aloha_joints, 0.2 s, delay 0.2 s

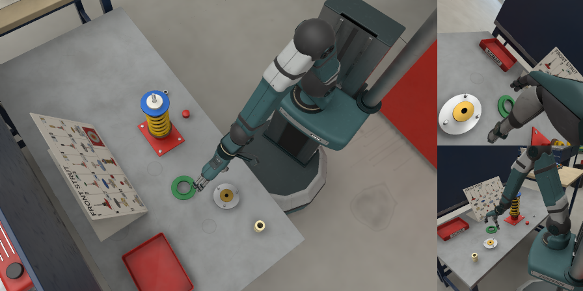R joints 13 19 137 -13 0, 489 -80 132, 0 0 -100, 98 -22 0, 96, tips 15 -13 123, 21 106 124, 4 107 125. Torso joints 576. Base. Camera 825 138 1372, -33 -21 -92, -64 77 6
[0.219, 0.327, 2.395, -0.227, 0.005, 1.00, 0.015, -0.013, 0.123, 0.021, 0.106, 0.124, 0.004, 0.107, 0.125, 0.576, 0.000, 0.000, 0.000]

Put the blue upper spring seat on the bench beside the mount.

[0.407, 0.245, 2.258, -0.006, 0.002, 1.00, 0.016, -0.013, 0.123, 0.021, 0.106, 0.124, 0.004, 0.106, 0.125, 0.576, 0.000, 0.000, 0.000]
